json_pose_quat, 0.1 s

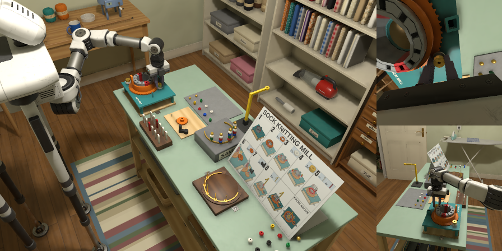R 719 70 102, 0 0 -100, 100 0 0, 23. Base. Camera 179 -1167 1083, 36 62 -69, 86 -50 0
{"arm": {"position": [0.719, 0.070, 0.102], "rotation": [0.001, -0.708, -0.706, 0.000], "gripper": 0.023}, "base": [0.000, 0.000, 0.000]}

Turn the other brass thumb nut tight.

{"arm": {"position": [0.719, 0.070, 0.101], "rotation": [0.001, -0.764, -0.645, 0.000], "gripper": 0.015}}
